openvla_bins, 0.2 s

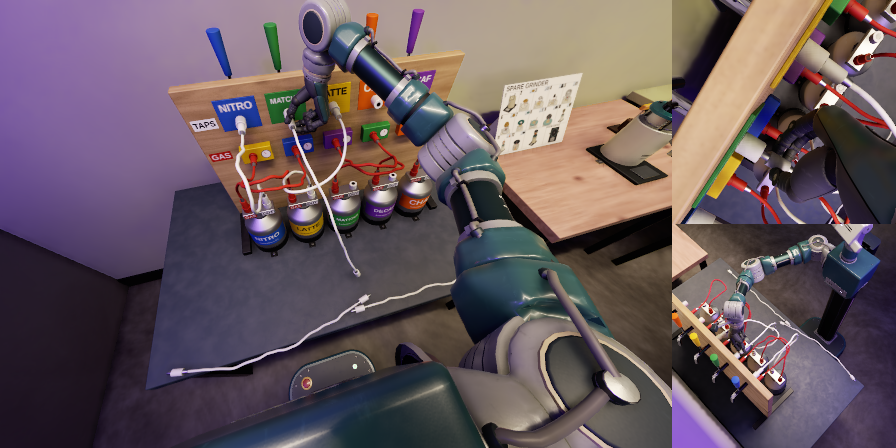R -109 -258 574, -77 42 48, 60 23 76, 12, tips 15 33 124, 24 60 125, 6 60 125, -10 43 56, -22 42 51. Base. Head -16 56. Camera 720, 0 -56 -83

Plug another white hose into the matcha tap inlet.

127 125 129 127 128 128 0 128 131 126 128 127 127 128 127 127 128 128 128 128 128 128 128 128 128 128 128
